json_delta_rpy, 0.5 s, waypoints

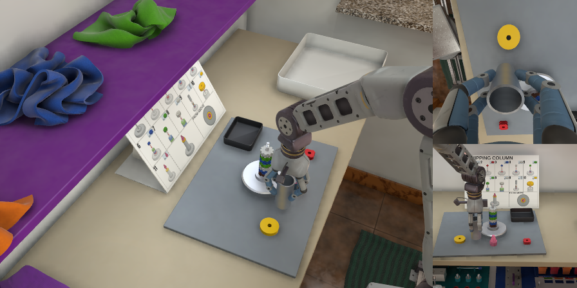R 626 -311 937, 0 0 -100, 97 -24 0, 30, tips 19 -22 146, 18 24 146, -18 19 146, -18 -17 146. Base. Camera 669 422 1821, 14 -69 -71, -98 -19 -1

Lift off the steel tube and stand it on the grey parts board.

{"arm": {"position": {"x": -0.8, "y": 2.5, "z": -23.3}, "grip": 0.13, "thumb": {"thumb_x": 0.0, "thumb_y": 3.0, "thumb_z": -1.0}, "index": {"index_x": 0.0, "index_y": -5.0, "index_z": -1.0}, "middle": {"middle_x": 0.0, "middle_y": -4.0, "middle_z": -1.0}, "ring": {"ring_x": 0.0, "ring_y": 3.0, "ring_z": -1.0}}, "base": {"forward": 0.1, "left": 0.1, "turn_left": 0.0}}
